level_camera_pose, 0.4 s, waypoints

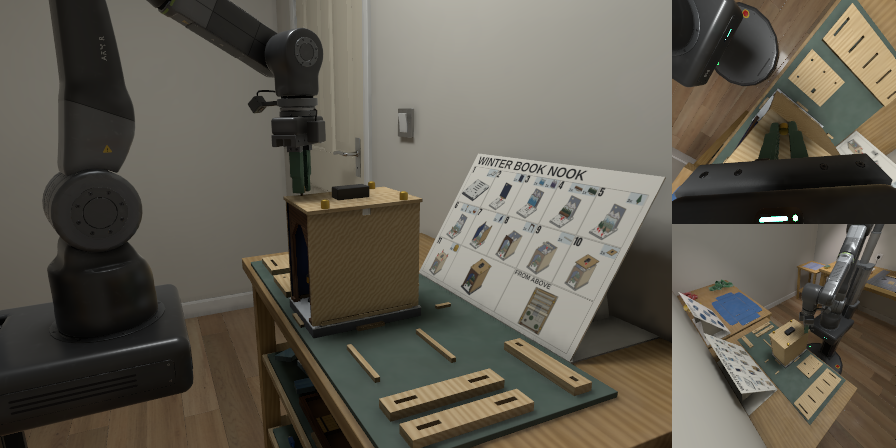R -66 136 828, 0 100 0, 40 0 92, 13. Base. Camera 377, -1 24 97, 100 3 0
R484534457500600500540500592013 B500500500

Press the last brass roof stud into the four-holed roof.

R484537457500600500540500592000 B500499499
